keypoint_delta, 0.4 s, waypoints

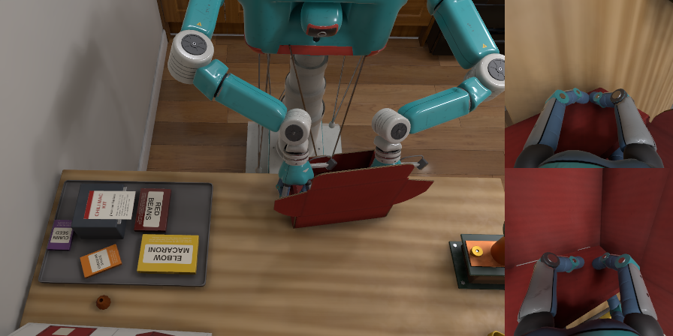R 109 1038 517, 5 87 -50, -64 -36 -68, 30, tips 0 -18 118, 16 0 117, 0 25 121, -26 0 121. L 336 1058 535, 5 87 -50, 69 -39 -61, 15, tips 0 10 120, 9 0 119, 0 -18 118, -13 0 121. Base. Camera 1899, 0 86 51, 100 0 0

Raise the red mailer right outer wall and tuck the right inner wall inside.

R499502494483491481517510517t500510495i481500489m500471484r529500485 L501516502489506509509495492t500484490i477500483m500518490r529500478 B500500500
